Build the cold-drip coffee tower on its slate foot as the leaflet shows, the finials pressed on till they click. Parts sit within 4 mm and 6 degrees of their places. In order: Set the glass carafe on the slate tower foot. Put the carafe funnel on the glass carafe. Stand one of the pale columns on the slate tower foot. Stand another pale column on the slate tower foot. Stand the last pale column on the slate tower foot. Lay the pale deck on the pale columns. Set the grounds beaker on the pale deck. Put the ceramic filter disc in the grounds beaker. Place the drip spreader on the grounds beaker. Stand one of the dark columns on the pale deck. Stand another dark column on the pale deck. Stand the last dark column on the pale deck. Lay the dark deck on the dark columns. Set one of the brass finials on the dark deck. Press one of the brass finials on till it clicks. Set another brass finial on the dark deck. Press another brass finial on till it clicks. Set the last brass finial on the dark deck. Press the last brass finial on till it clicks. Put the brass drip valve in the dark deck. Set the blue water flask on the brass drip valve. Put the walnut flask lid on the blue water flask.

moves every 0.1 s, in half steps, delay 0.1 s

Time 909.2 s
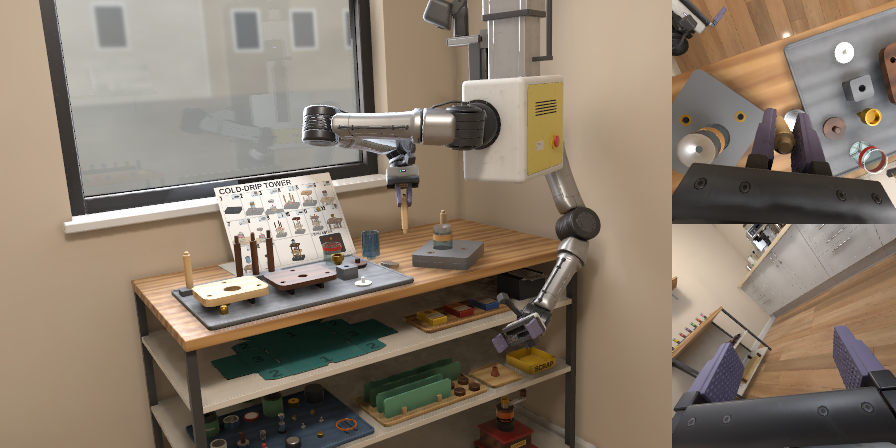C512 R605667637443495418429552546094e675613715 L549589714500587450400500499019e489525683

L583544516501476497500e522560560
L558546512501482497500
L534540507
L514528503499496498500
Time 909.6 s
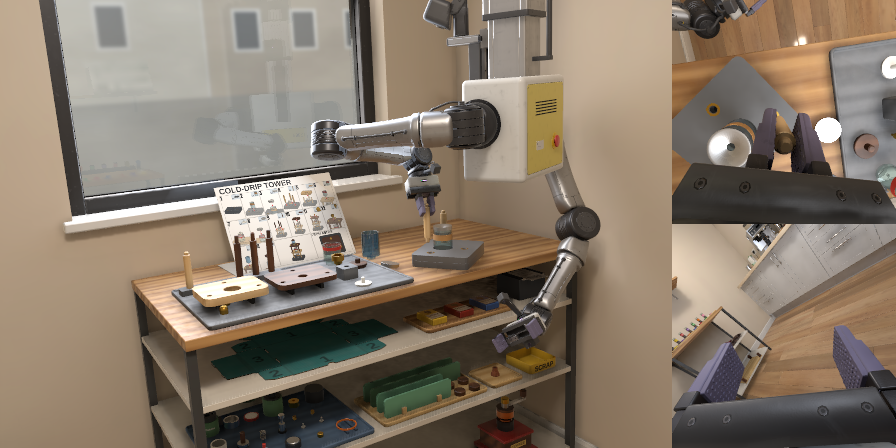C512 R605667637443495418429552546094e675613715 L564598716509587451401500483019e493536696

L504516500
hold
hold
hold
L501506502501500502500
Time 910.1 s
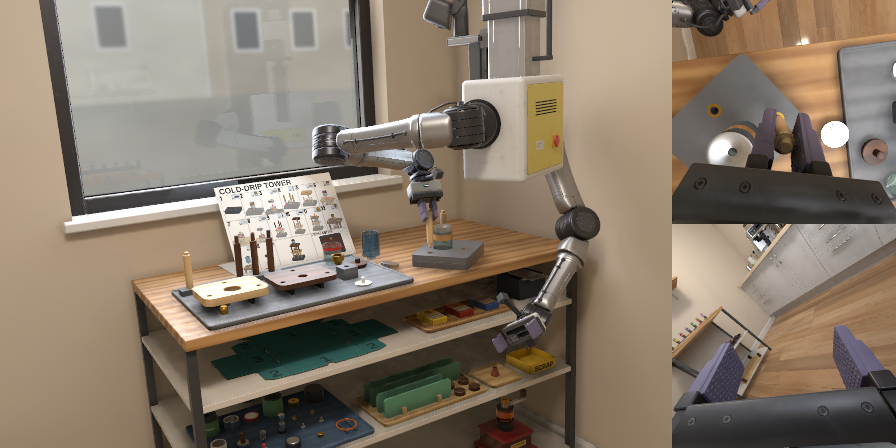C512 R605667637443495418429552546094e675613715 L565601717510586451402501482019e494539697

L501512502
L500518500
L502522499
L502524499
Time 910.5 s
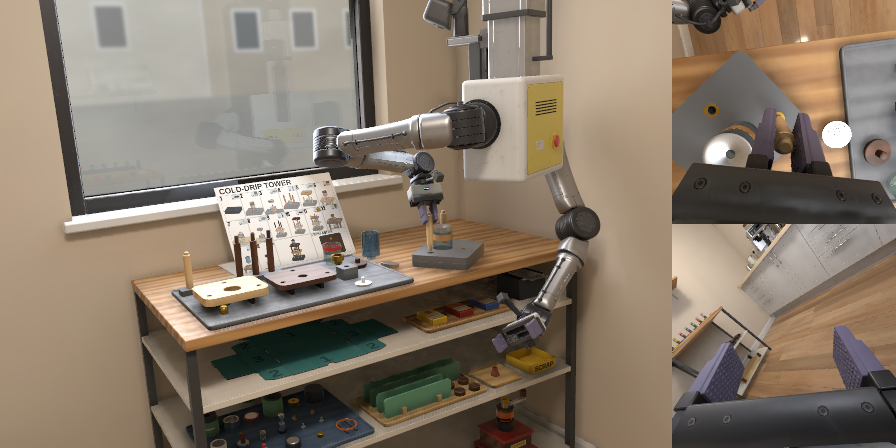C512 R605667637443495418429552546094e675613715 L565604717509587451402500482019e494540698

L500522500
L500518500
L500514500
L500508500
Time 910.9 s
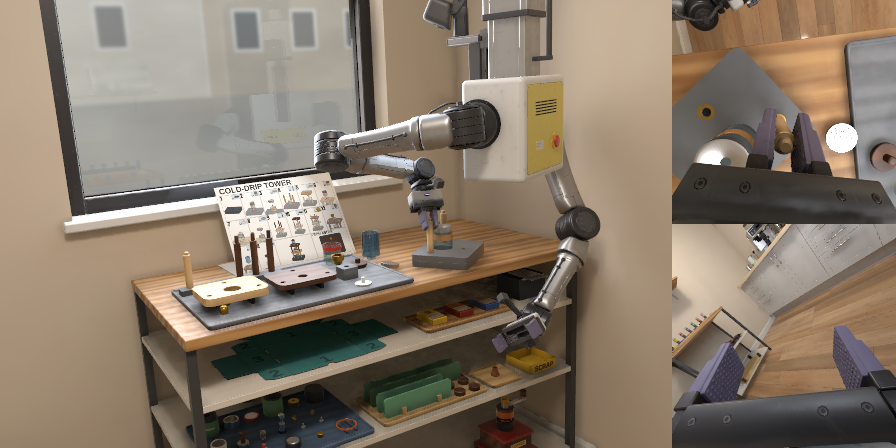C512 R605667637443495418429552546094e675613715 L566608717509587451402500482019e495544698

hold
hold
L500500500501500502512
hold
L500500500500500500500
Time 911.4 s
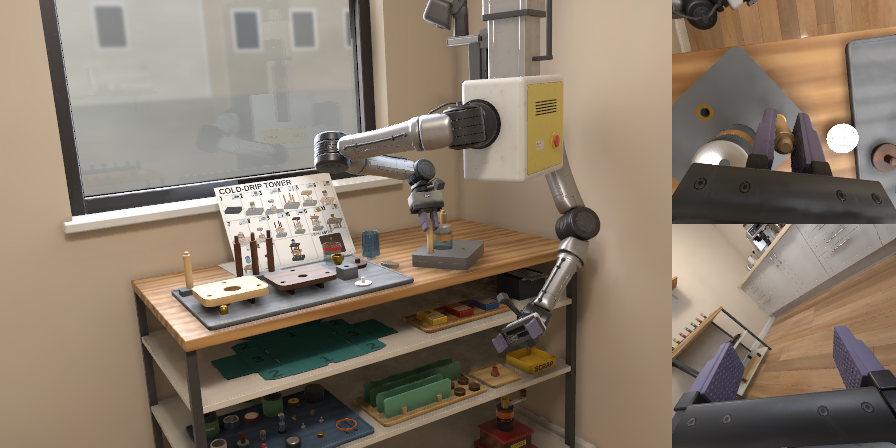C512 R605667637443495418429552546094e675613715 L566609717508587451402499482019e495544698

hold
hold
hold
hold
hold
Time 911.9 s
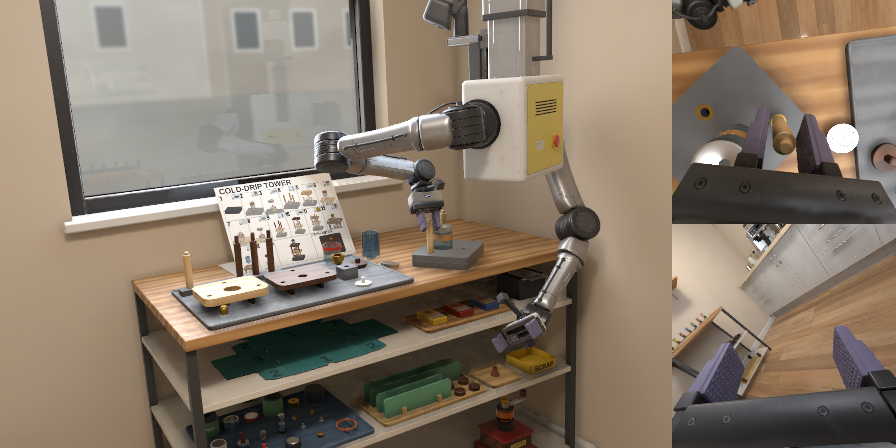C512 R605667637443495418429552546094e675613715 L566609717509587451402500482031e495544698

L500490500
L500478500
L498460501
L496446500500498500506
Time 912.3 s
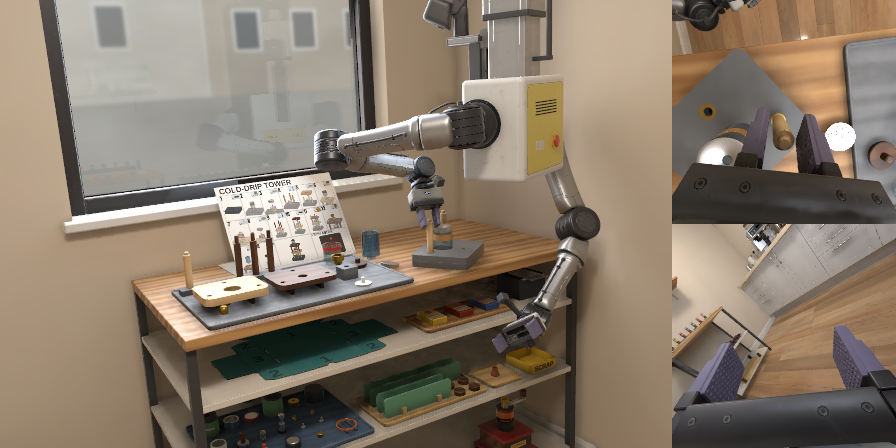C512 R605667637443495418429552546094e675613715 L566605717509587451402500482031e495543698

L481442497503496501500
L464450492507494501500
L435462485514488503500
L413474481519484505500
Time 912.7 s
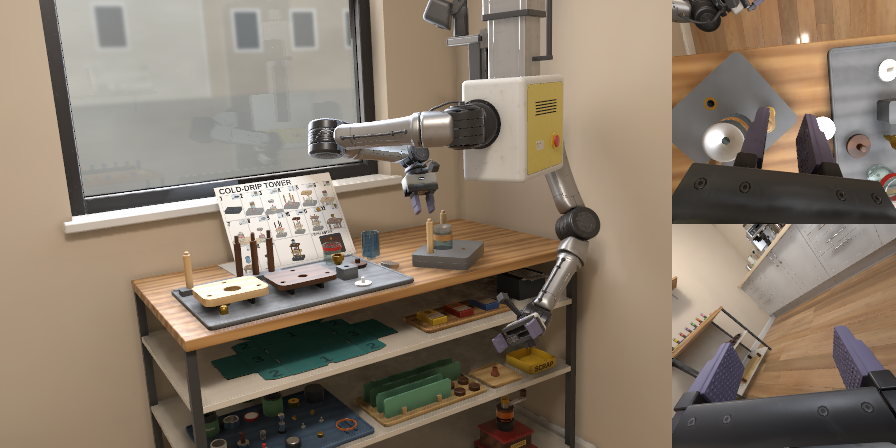C512 R605667637443495418429552546094e675613715 L560594716510589455402500478036e492534692

L401486477520480507500
L396494477521480508500
L395500478521480508500e499484366
L395502478521480508500e508488372
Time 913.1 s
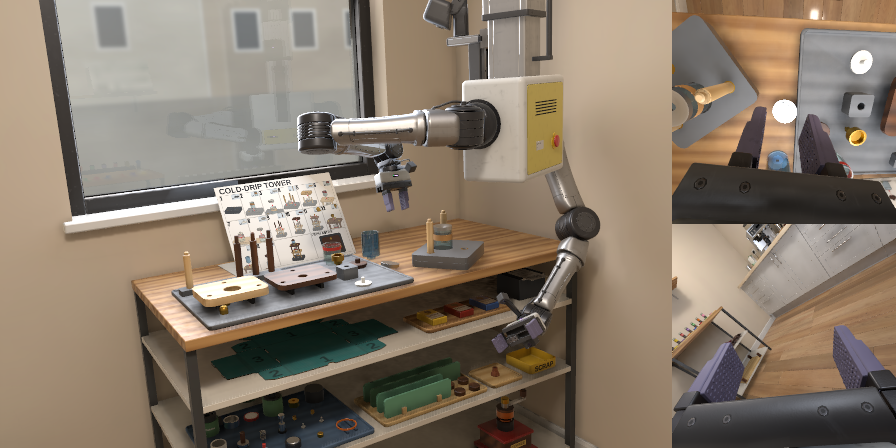C512 R605667637443495418429552546094e675613715 L538591711511595471407500464037e486528664

L395502478522482510500e516494380
L395502478521482513500
L395502478521480513500
L395502478521480513500
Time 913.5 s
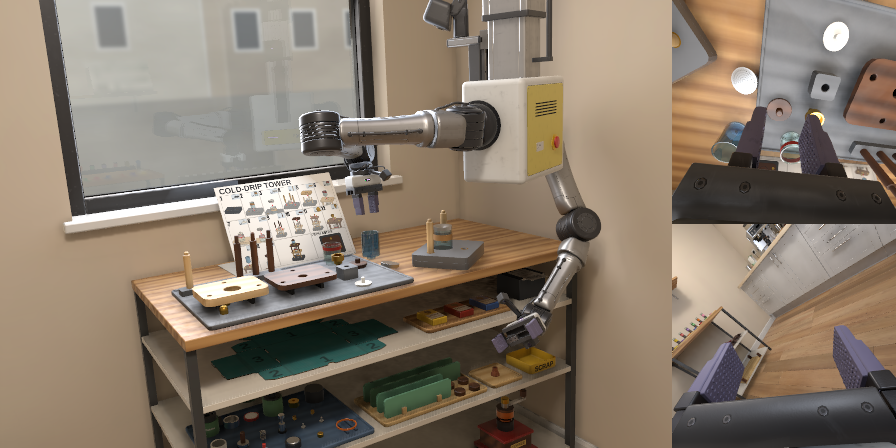C512 R605667637443495418429552546094e676614715 L512591706506599491414500449037e491527632

L395502478519480514500
L393500479519480514500
L393500479519480514500e523500453
L392502477518480516500
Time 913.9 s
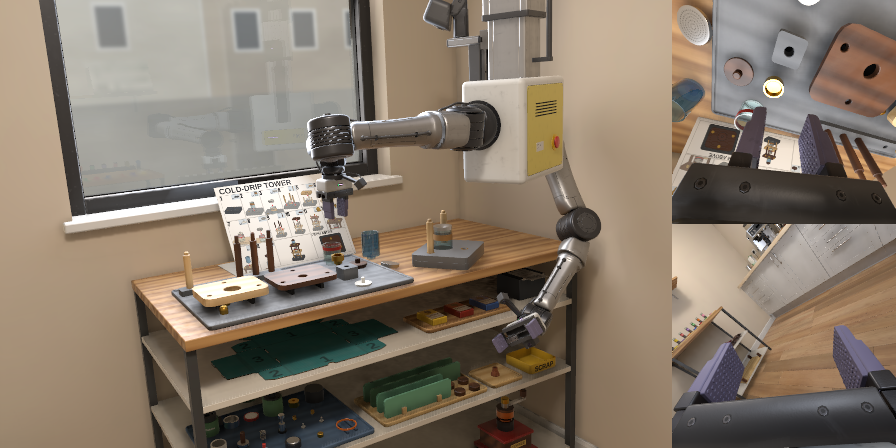C512 R605667637443495418429552546094e676614715 L492592701498600504421500438037e495529621

L392502477518480516500
L392500477516480517500
L392500477516480517500
L393500479517480519500
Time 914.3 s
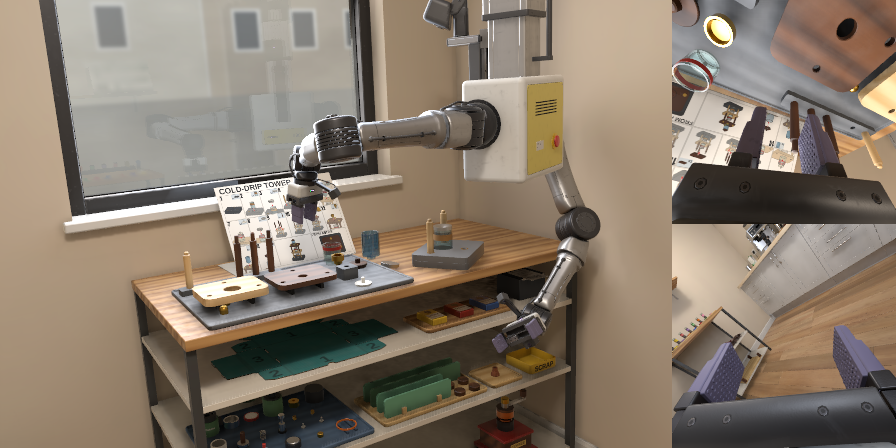C512 R605667637443495418429552546094e675613715 L468592696485598515431500427037e500529613

L392500477515480520500
L392500477515480520500
L392498477513480520500e494500507
L392498477513480520500e491498515
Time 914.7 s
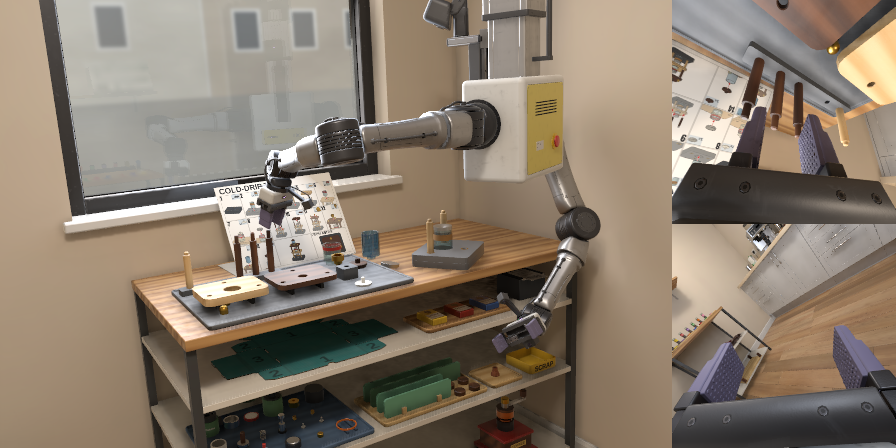C512 R605667637443495418429552546094e675613715 L445592690468592522443500418037e501531612

L390498478513482520500
L392502477511482521500
L393506479511480521500
L393508479511480521500
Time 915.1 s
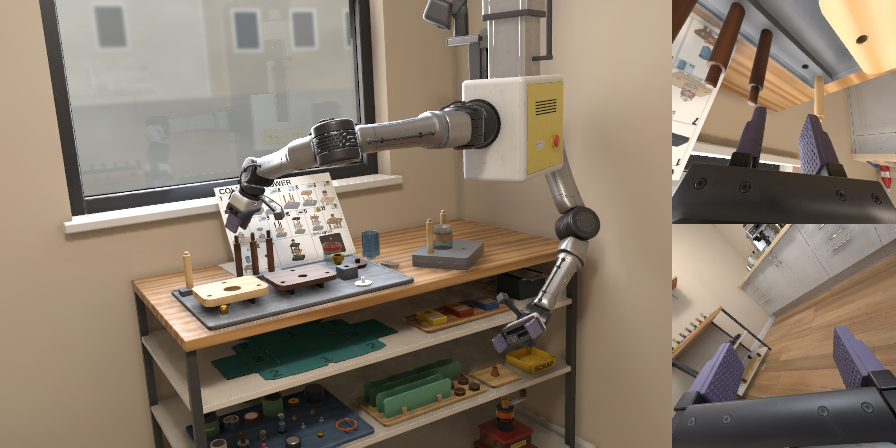C512 R605667637443495418429552546094e675613715 L421592684452584524455500411037e498531615

L395516480510480522500
L403528481507482521500e474520557
L422538486505486517500
L446542491505490511500
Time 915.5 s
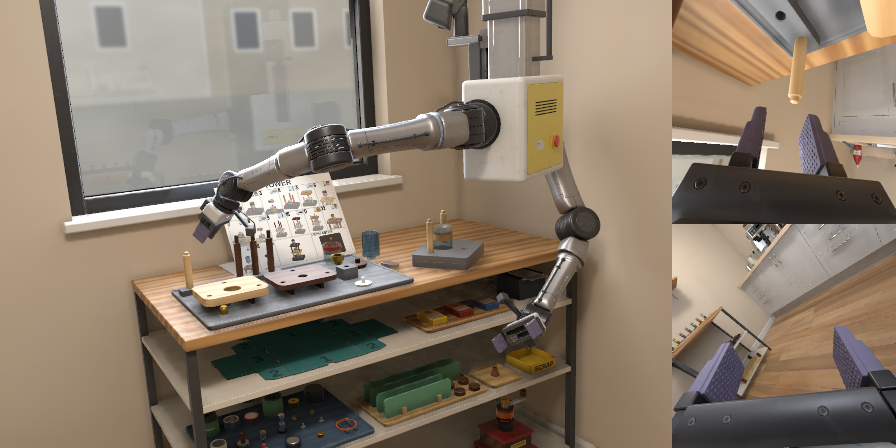C512 R605667637443495418429552546094e675613715 L398597678435573521469500405037e493536627

L472540497503494507500
L490530502
L498516505
hold
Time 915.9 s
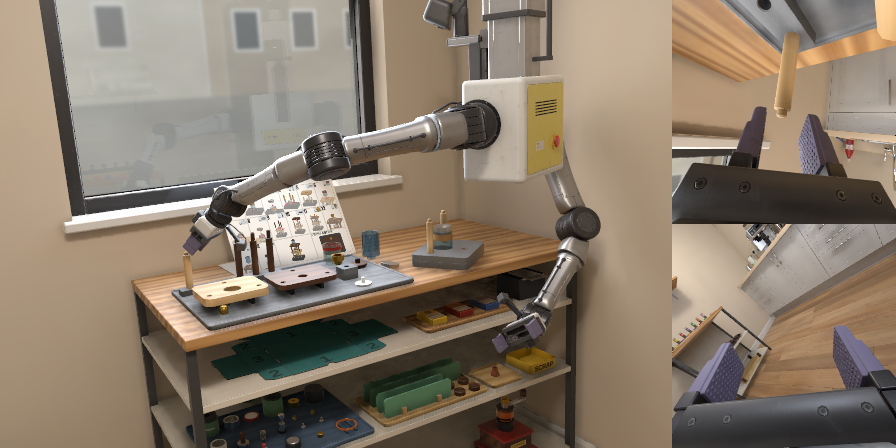C512 R605667637443495418429552546094e675613715 L394603677433571520472500404037e492540632

hold
hold
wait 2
L493508503
L483516505
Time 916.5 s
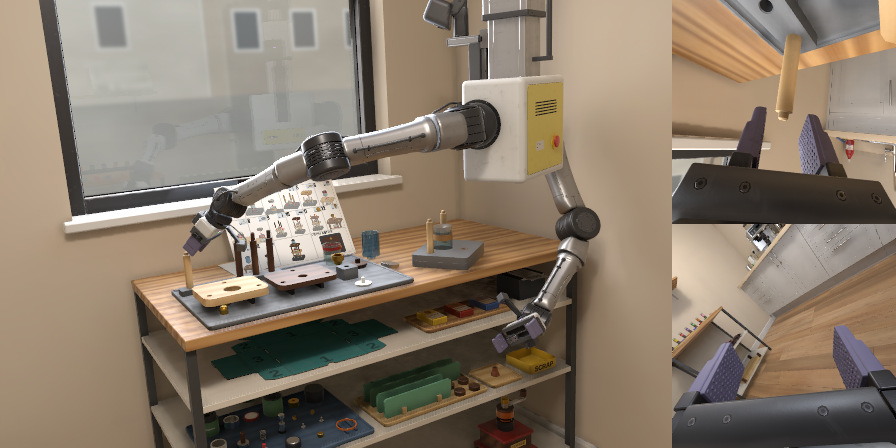C512 R605667637443495418429552546094e675613715 L394603678433571520471500404037e492540632

L471528508
L464536511
L468532512
L477522508
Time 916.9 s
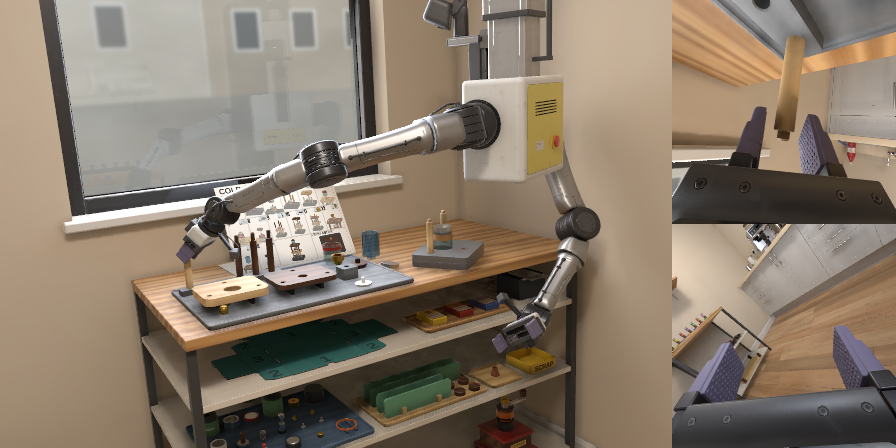C512 R605667637443495418429552546094e675613715 L387610680433571521471500404037e490546642

L487512501
hold
hold
L500498500500498500463
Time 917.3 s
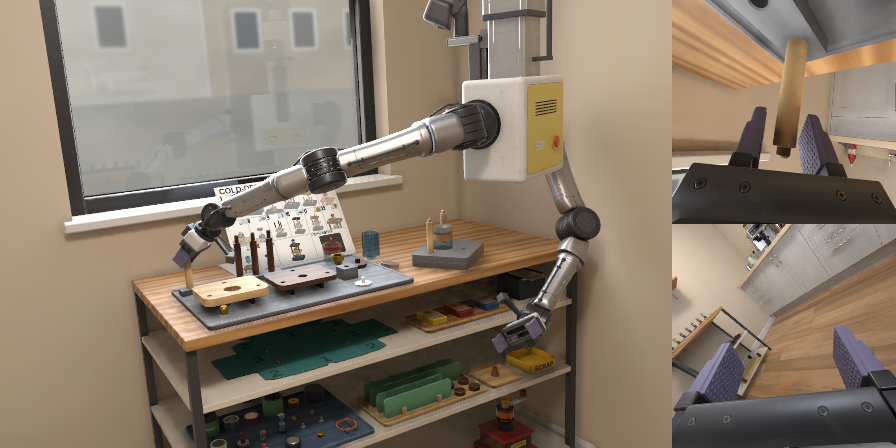C512 R605667637443495418429552546094e675613715 L385612681433571520471500404037e490551649

hold
L500500500
hold
hold
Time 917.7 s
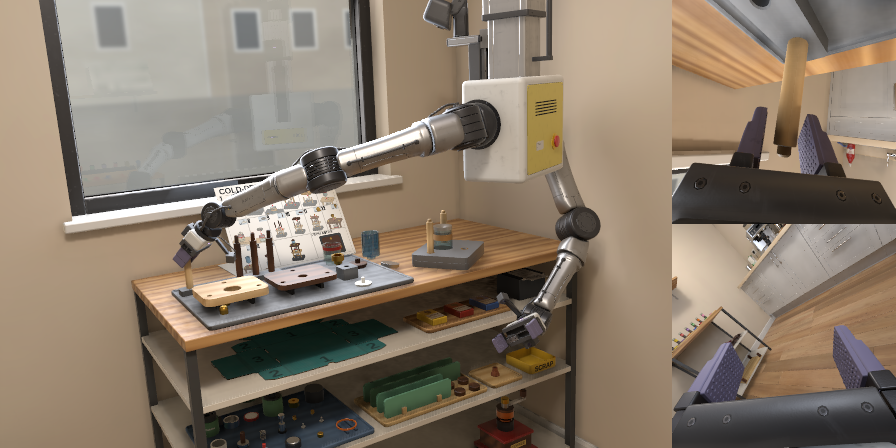C512 R605667637443495418429552546094e675613715 L385612681433571520472500404026e489550649

hold
hold
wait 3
L500490500
L500476500
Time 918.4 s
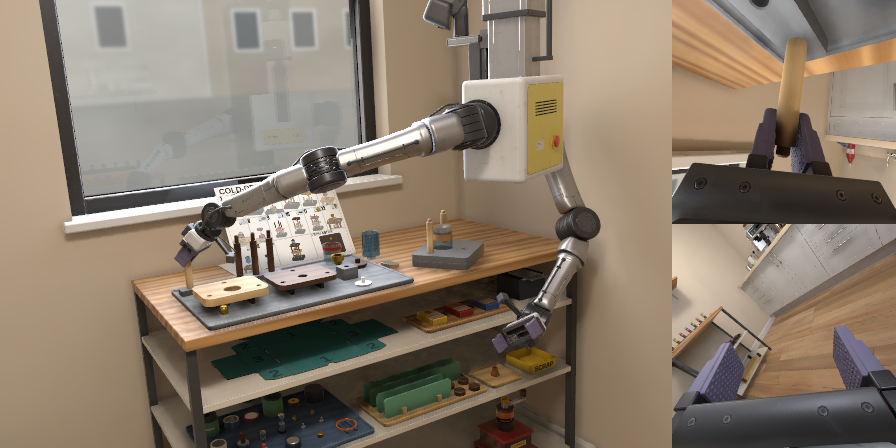C512 R605667637443495418429552546094e675613715 L385612681433571520472500404019e489550648

L500454500
L501434502500502500500
L505412502500504500500e501442458
L511398504500508500500e501436456
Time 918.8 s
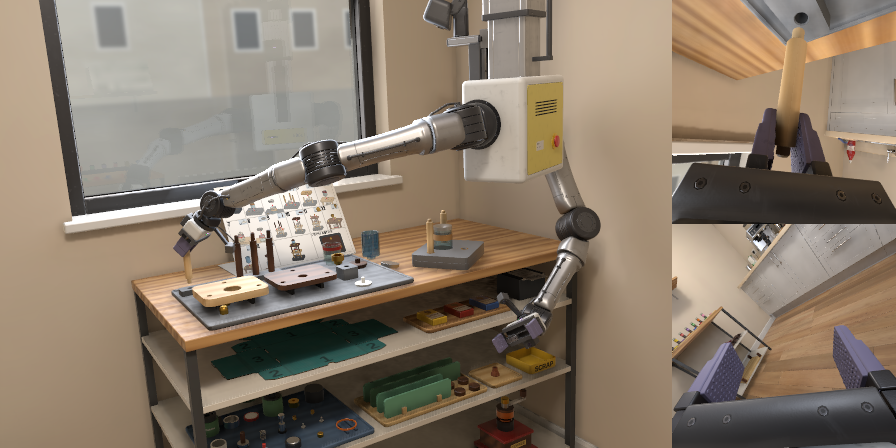C512 R605667637443495418429552546094e675613715 L385602681433571520472500404019e489544644

L519392509500512500500
L530396513500518500500
L544404520500526500500
L555414526500532500500
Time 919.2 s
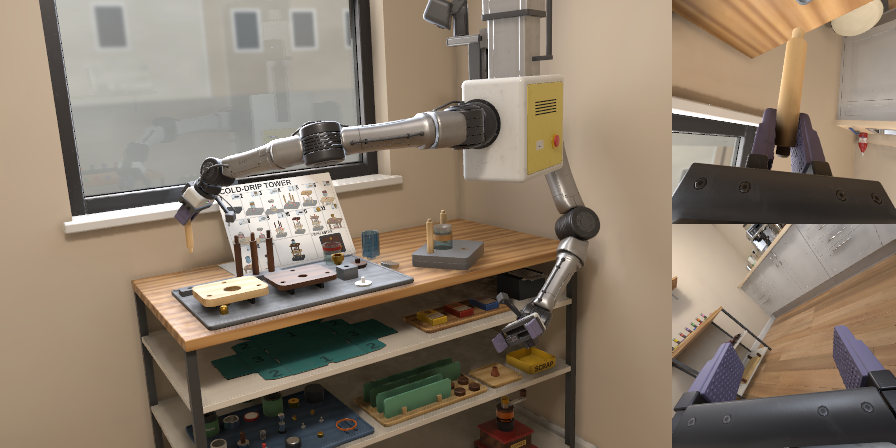C512 R605667637443495418429552546094e675613715 L389580682434571526464500407019e491532633

L563432529500536500500
L567448530502538499500
L568464532502540499500
L568476532502540499500
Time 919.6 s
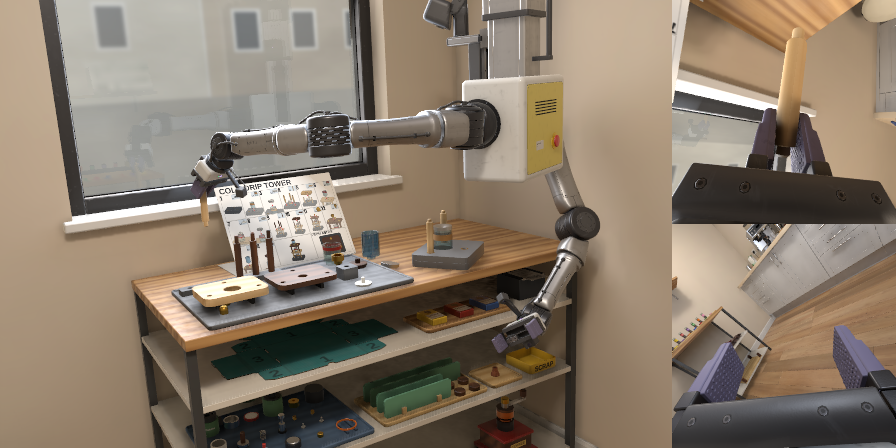C512 R605667637443495418429552546094e675613715 L402564688443571541441500419019e495527622

L568484532500540500500e515492474
L568490532500540500500e512496477
L565496529501538497500e513502479
L561502526501534497500
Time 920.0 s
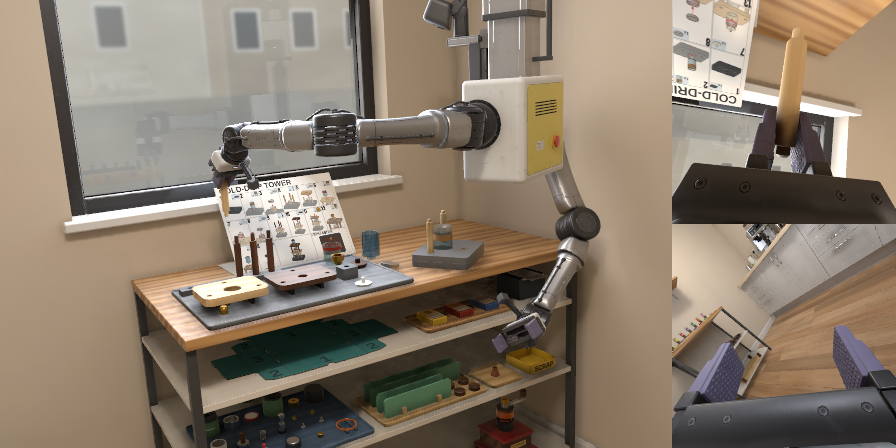C512 R605667637443495418429552546094e675613715 L417560695457571556421500439019e499527615

L555502522500530500500
L551504522500528500500
L555506522500530500500
L562506523500534500500
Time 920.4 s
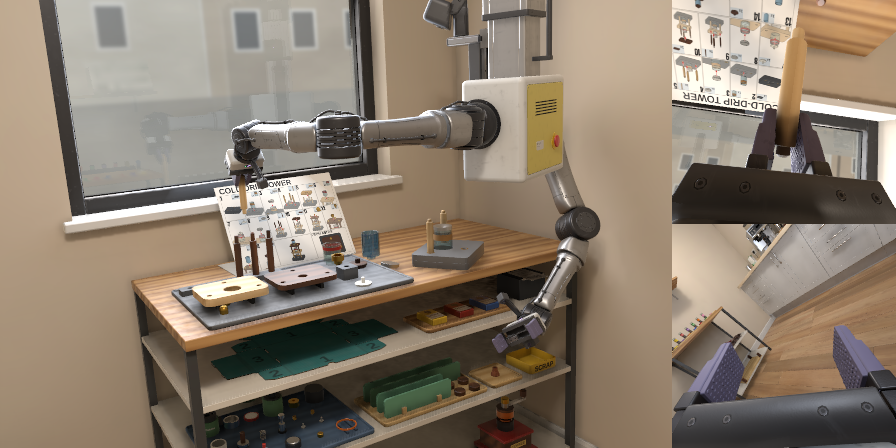C512 R605667637443495418429552546094e675613715 L429560700471571565409500459019e500528612

L569506523502536499500
L573506523501538497500
L576506524499538498500
L578506523500538500500
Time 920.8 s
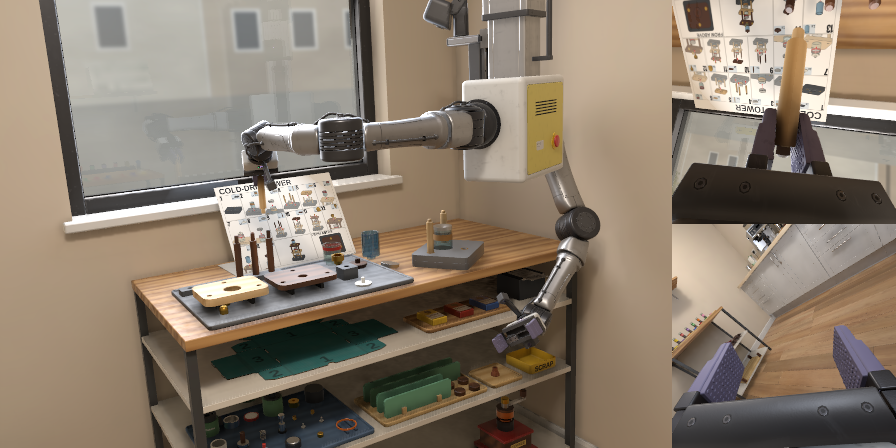C512 R605667637443495418429552546094e675613715 L446562705492571570401501488019e502529610

L579506521500538500500
L580506520500538500500
L582506519500540500500
L584506518502538499500e496498502
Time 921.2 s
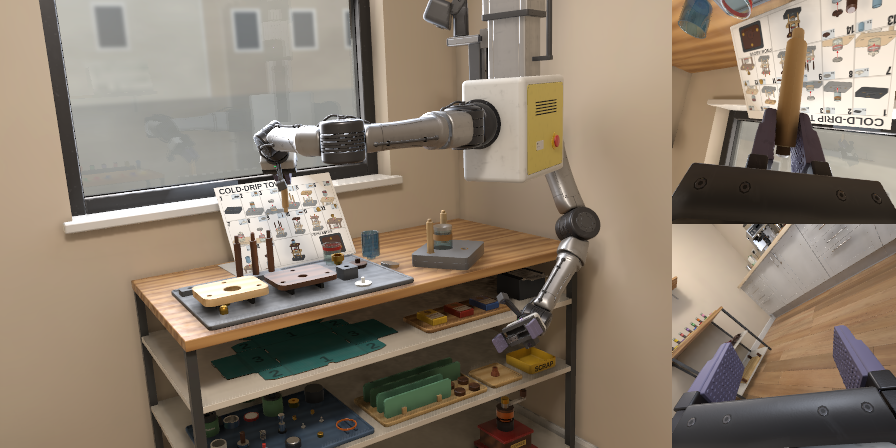C512 R605667637443495418429552546094e675613715 L464563710512571570401500517019e502530609

L584504518502538499500e496496502
L585506516499538498500e493500505
L587506515499538498500e493504509
L589506514500538500500e491502510
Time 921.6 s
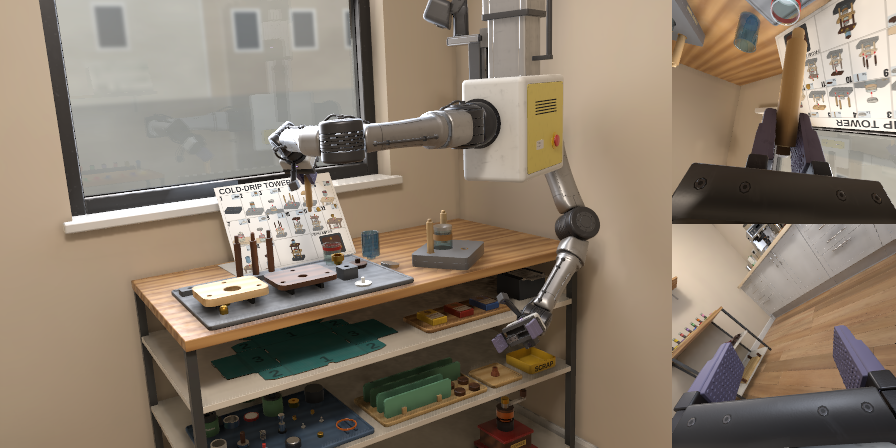C512 R605667637443495418429552546094e675613715 L482565714532570564410501544019e501530610

L589506514500540500500e491500515
L590506511500540500500e488500518
L590506511500538500500
L592506510500538500500
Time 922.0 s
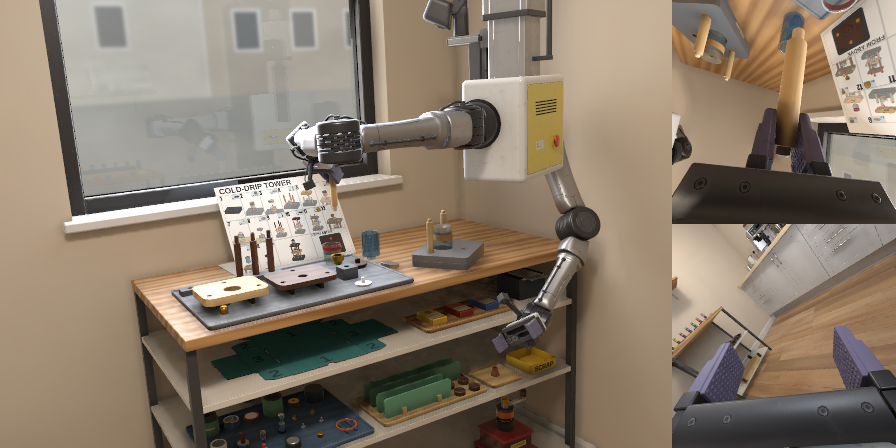C512 R605666637443495418429552546094e675613715 L499566716547570553425500566019e500530613

L592504510500538500500
L594504510499538498500
L595506509501538497500
L595506509502538499500e477496547
